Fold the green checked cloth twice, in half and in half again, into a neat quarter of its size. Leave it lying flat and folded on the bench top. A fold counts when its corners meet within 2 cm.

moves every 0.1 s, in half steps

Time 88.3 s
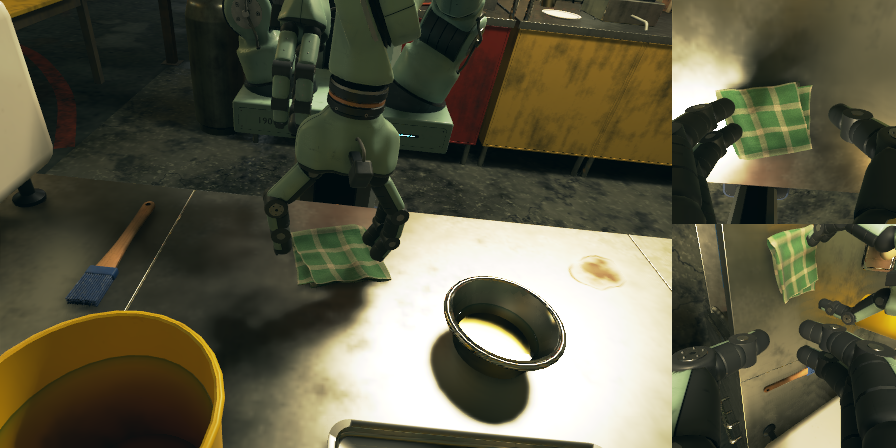C537 R489566397495582443493443418030t500473677i515525678m485526678e477458508 L504588358493600499402493481097t500560677i515439678m485441678e546497436

hold
hold
Li500501500
Lt500502500i500502500m500501500
L502502500500498500500t500499500i500505500m500505500
L506504499500496500500t500495500i500508500m500508500
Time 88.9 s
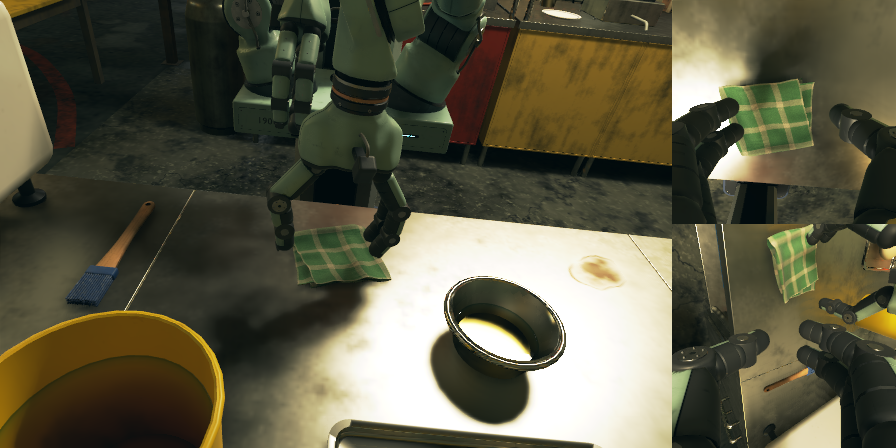C537 R489566397495582443493443418030t500473677i515525678m485526678e477458508 L505587358493600499402493481095t500561677i515443678m485443678e546496436

L508504499498494500500t500491500i500510500m500511500
L508504499500494500500t500489500i500511500m500512500
L506506501500496500500t500491500i500512500m500512500
L509508498500496500500t500491500i500512500m500512500
L508506499500494500500t500490500i500512500m500512500
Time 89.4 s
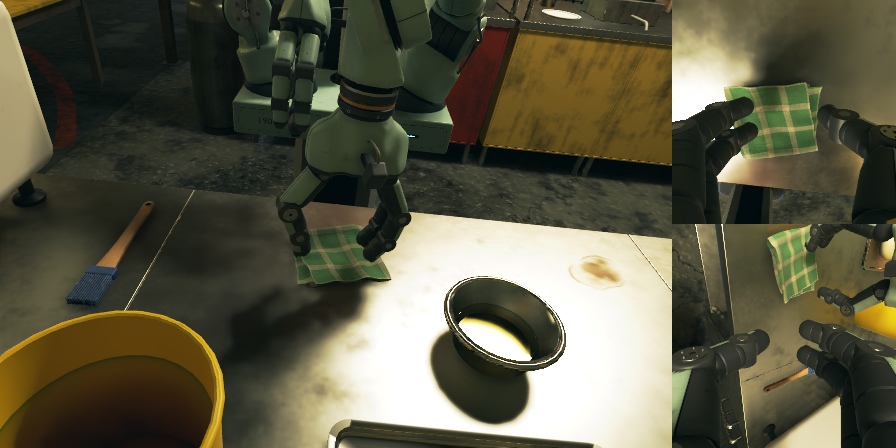C537 R489566397495582443493443418030t500473677i515525678m485526678e477458508 L507589358494600498403493476063t500546677i515461678m485461678e547496437

L508504499500494500500t500489500i500510500m500505500
L508504499500494498500t500489500i500505500m500505500
L509506498500494498500t500495500i500504500m500504500
L506506499500496500500t500495500i500502500
L506506499500496500500t500497499i500503499
